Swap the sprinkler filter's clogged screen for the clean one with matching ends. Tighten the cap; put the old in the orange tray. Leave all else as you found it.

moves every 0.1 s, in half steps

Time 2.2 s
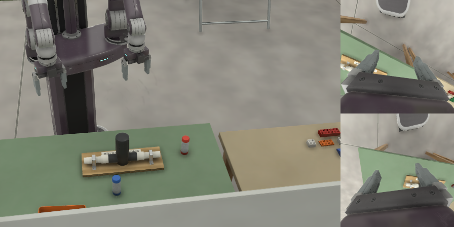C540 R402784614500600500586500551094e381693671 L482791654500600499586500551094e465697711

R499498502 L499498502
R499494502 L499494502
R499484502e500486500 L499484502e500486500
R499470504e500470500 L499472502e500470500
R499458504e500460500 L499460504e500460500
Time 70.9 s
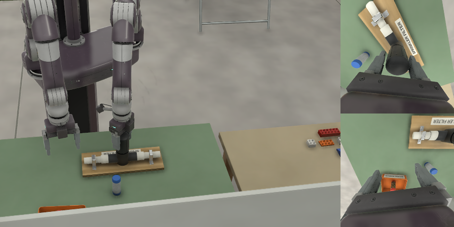C540 R423795543502600496594500535092e411675575 L472812571499600500553500585063e472697610

L501498503499396497500
L501498503500396500500
L501498503500398500500
L501498503500396500500
L499498502498398499500
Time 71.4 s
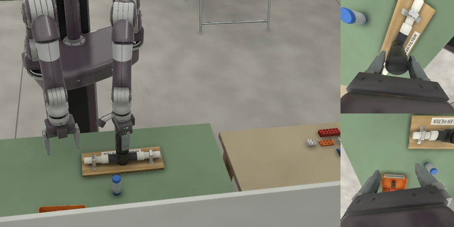C540 R423795543502600496594500535092e411675575 L472812571500600500451500587063e472697610

L499498502499396497500
L500498504501396498500
L501498503500398500500
L501498503498424499500
L501498503500466500500
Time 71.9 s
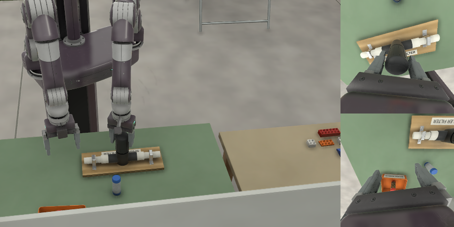C540 R424795543502600496594500535092e411675575 L472812571500600500403500523063e472696610

L501498503500492500500
L501498503500500500460
L498498504500502500460
L499498502500500500460
L498498504500500500490
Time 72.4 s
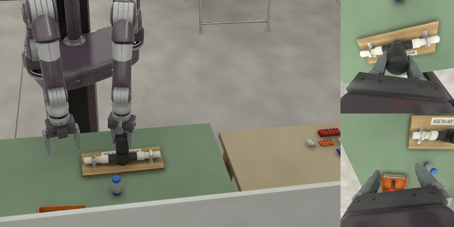C540 R424795543502600496594500535092e411675575 L472812571500600500402500522051e472697610

L498498504498502499490
L498498504500530500490
L498500504500574500500
L498500504499602502500
L499500502499610502500
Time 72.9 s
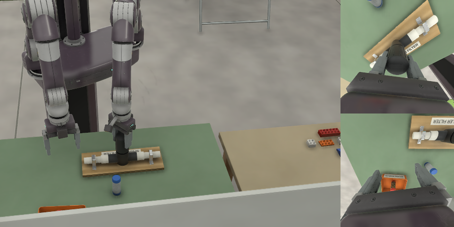C540 R424795544502600496594500535092e411675575 L472812571500600500429500571051e472696610

L499500502499612502500
L499500502499612502500
L499500502501610503500
L499500502501610503500
L499500502501612503500
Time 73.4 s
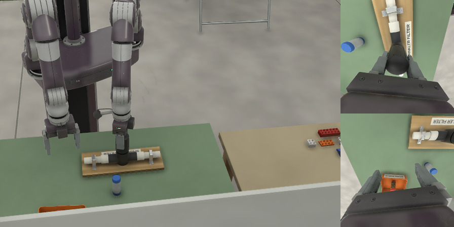C540 R424795544502600496594500535092e411675575 L472812571501600499526500597051e472697610

L499500502501612503500
L499500502501610503500
L498500504503610504500
L498500504504610502500
L499500502504610502500
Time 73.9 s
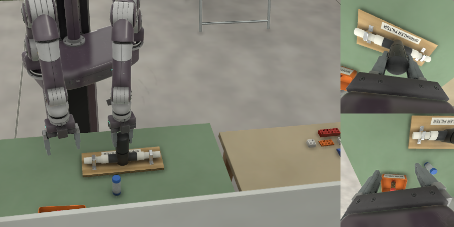C540 R424795544502600496594500535092e411676575 L472812571500600499593500536051e472696610

L499500502504610502500
L499500502502610501500
L499500502502612501500
L498500504502612501500
L498500504503610499500
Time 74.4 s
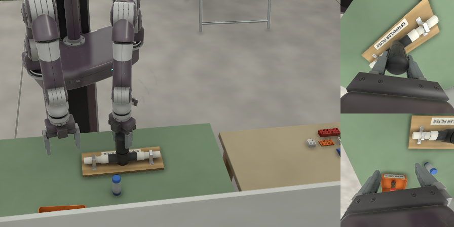C540 R424795544502600496594500535092e411676575 L472812571500600499572499430051e472697610

L498500504503610499500
L498500504503612499500
L498500504503612499500
L498500504503610499500
L498500504503610499500
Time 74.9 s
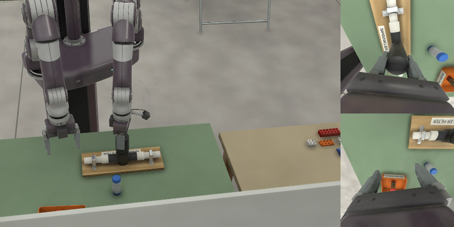C540 R424795544502600496594500535092e411675575 L472812571500600499476499403051e472697610

L498500504503612499500
L498500504501610498500
L498500504501580498500
L498498504501536498500
hold
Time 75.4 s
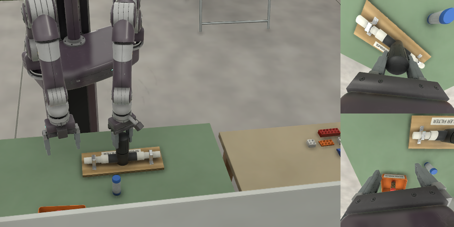C540 R424795543502600496594500535092e411675575 L472812571500600500420499440051e472697610

hold
L498498504501546498500
L498500504501584498500
L498500504501564498500
hold
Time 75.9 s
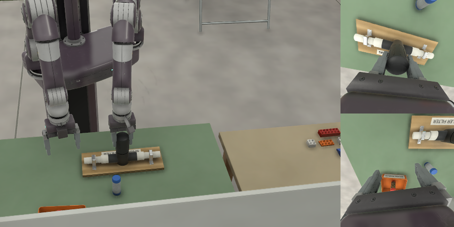C540 R424795544502600496594500535092e411675575 L472812571500600500403500476051e472697610

hold
hold
L499498502500500500500
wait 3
L501498503500500500500
hold
hold
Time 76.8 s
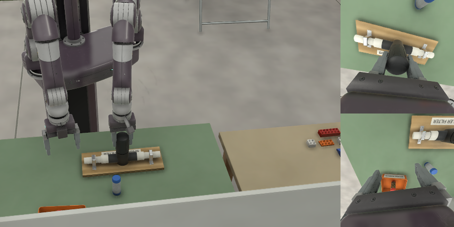C540 R423795544502600496594500535092e411675575 L472812571500600500402500478051e472697610

hold
L499498502500500500512
hold
hold
hold
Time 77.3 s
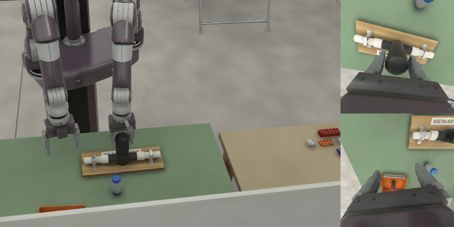C540 R423795543502600496594500535092e411675575 L472812571500600500402500478063e472697610

L501498503500488500500
L500498504501448498500
L500500504501410498500
L498500504500392500500
L501498503498388499500
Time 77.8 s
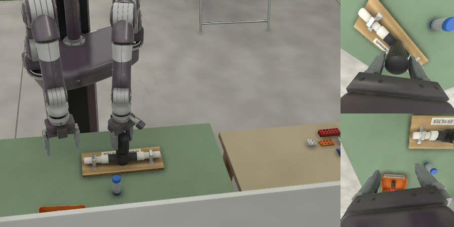C540 R423795543502600496594500535092e411675575 L472812571500600500437500422063e472697609

L501498503499388497500
L501498503501390498500
L499498502500390500500
L501498503500390500500
L501498503500388500500
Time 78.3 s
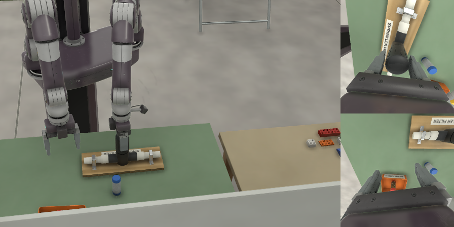C540 R423795543502600496594500535092e411675575 L472812571500600500526500403063e472697610

L501498503500388500500
L501498503500390500500
L501498503501390498500
L499500502501390498500
L498500504498390499500
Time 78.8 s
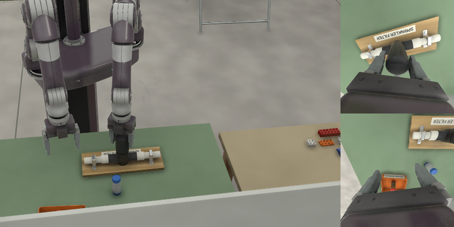C540 R423795543502600496594500535092e411675575 L472812571500600500599500484063e472697609

L500498504498390499500
L501498503500390500500
L501498503500390500500
L501498503500388500500
L499498502500390500500
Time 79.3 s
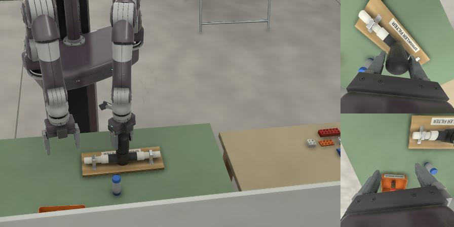C540 R423795543502600496594500535092e411675575 L472812571500600500571500570063e472697610

L499498502500390500500
L501498503499392497500
L501498503499390497500
L499498502500388500500
L501498503500390500500
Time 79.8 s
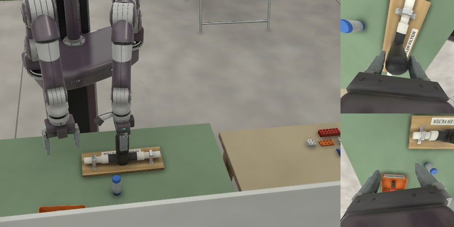C540 R423795544502600496594500535092e411675575 L472812571500600500466500594063e472697609

L501498503498390499500
L501498503498388499500
L501498503500390500500
L501500503500400500500
L499500502500440500500
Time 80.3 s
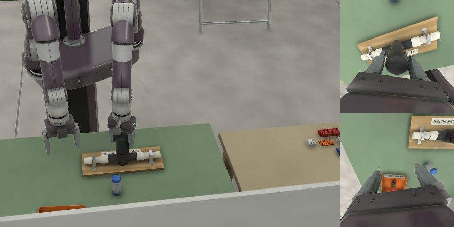C540 R423795544502600496594500535092e411675575 L472812571500600500403500526063e472697610

L499498502500480500500
hold
L501498503498500499460
L500498504500500500460
L498498504500500500460
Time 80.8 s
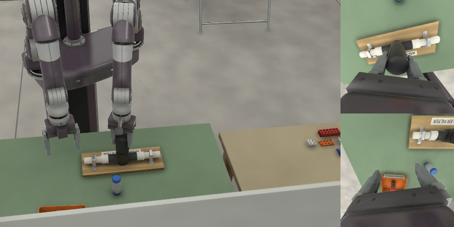C540 R424795543502600496594500535092e411675575 L472812571500600500403500522051e472697610

L498498504500500500490
L498498504500512500490
L498498504500552500490
L498500504500590500500
L498500504500608500500
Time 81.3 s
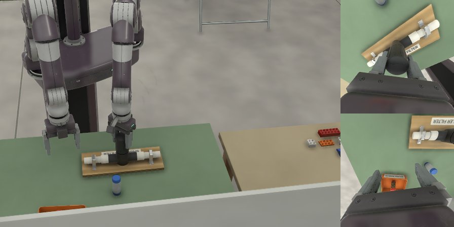C540 R424795544502600496594500535092e411675575 L472812571500600500422500563051e472697610

L498500504500612500500
L498500504500612500500
L498500504500612500500
L499500502501612503500
L499500502501614503500
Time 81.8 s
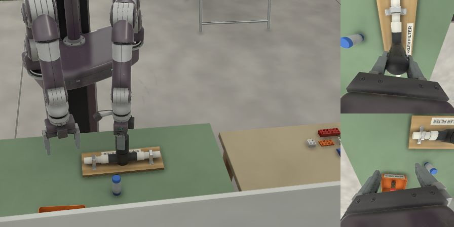C540 R424795544502600496594500535092e411675575 L472812571500600500505500600051e472697610

L499500502501612503500
L499500502501610503500
L499500502502612501500
L499500502502612501500
L499500502502610501500
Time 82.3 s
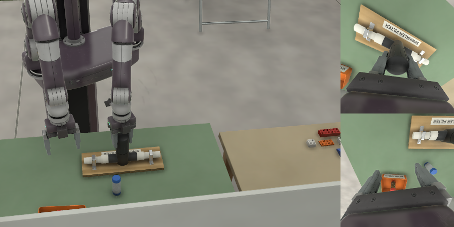C540 R424795544502600496594500535092e411676575 L472813571500600499593500536051e472697610

L499500502502610501500
L499500502502612501500
L499500502502610501500
L497500501502610501500
L497500501502612501500
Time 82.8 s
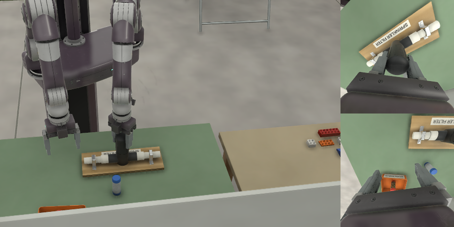C540 R424795544502600496594500535092e411675575 L472813571500600499579499439051e472697610

L497500501502612501500
L497500501502612501500
L496500503503612499500
L496500503503612499500
L496500503503610499500
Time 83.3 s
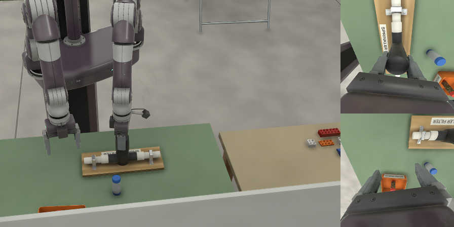C540 R424795544502600496594500535092e411675575 L473813571500600499486499401051e472697610

L496500503503612499500
L496500503503610499500
L498500504503610499500
L498500504503612499500
L498500504503600499500
